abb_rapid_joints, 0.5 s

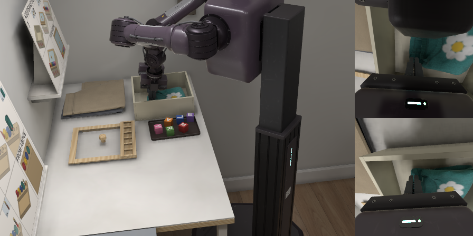R joints 88 19 -118 76 -51 8 17, 544 -63 51, 4 18 -98, -73 -66 -15, 2. L joints 88 8 -118 87 -61 -11 121, 477 10 51, 18 3 -98, -74 -66 -15, 2. Torso joints 786. Base. Camera -719 1446 1096, 51 -69 -52, -82 -57 -5
T_ROB_R: MoveAbsJ [87.8,18.8,-118.1,75.5,-51.1,7.8,17.2], vmax, fine, tool0;
T_ROB_R: g_MoveTo 1.9;
T_ROB_L: MoveAbsJ [88.4,8.0,-118.1,87.1,-61.1,-11.2,120.9], vmax, fine, tool0;
T_ROB_L: g_MoveTo 1.9;
Set_torso [786.2];
Set_base [0.0,0.0,0.0];

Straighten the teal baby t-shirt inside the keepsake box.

T_ROB_R: MoveAbsJ [89.9,16.3,-118.2,73.4,-57.2,12.2,17.7], vmax, fine, tool0;
T_ROB_R: g_MoveTo 28.0;
T_ROB_L: MoveAbsJ [89.9,10.6,-116.4,88.8,-60.3,-5.8,119.9], vmax, fine, tool0;
T_ROB_L: g_MoveTo 27.3;
Set_base [0.0,0.1,0.0];
